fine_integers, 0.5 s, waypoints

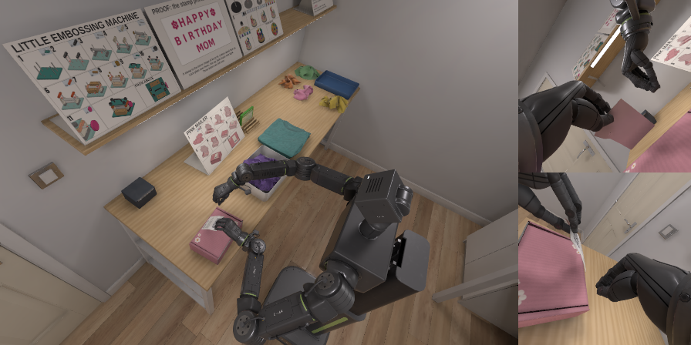R 634 32 154, 9 14 -99, 52 84 17, 0, tips 11 36 104, 18 43 106, 3 44 105, -11 42 102, -23 44 92. L 566 129 175, 87 7 -50, -50 11 -86, 0, tips 14 -35 104, 18 -44 105, 4 -42 105, -10 -38 101, -23 -40 92. Base. Camera 254 534 1169, 24 -59 -77, -85 -51 12
63450,3235,15427,8420,29672,2539,0,1149,3644,10403,1767,4337,10587,323,4381,10505,-1090,4202,10237,-2276,4368,9154,56571,12939,17484,-14973,16053,-7946,0,1383,-3466,10366,1818,-4388,10470,377,-4176,10539,-1033,-3752,10143,-2323,-3972,9179,0,0,0

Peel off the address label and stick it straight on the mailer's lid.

63247,6277,14044,8316,29720,2653,0,1251,4087,10260,1793,4030,10554,326,4342,10491,-1090,4195,10238,-2270,4364,9155,55450,12963,13408,-14861,16044,-7701,0,1464,-4551,9962,1738,-3747,10196,402,-3601,10235,-1032,-3742,10141,-2322,-3931,9175,11,-2,2
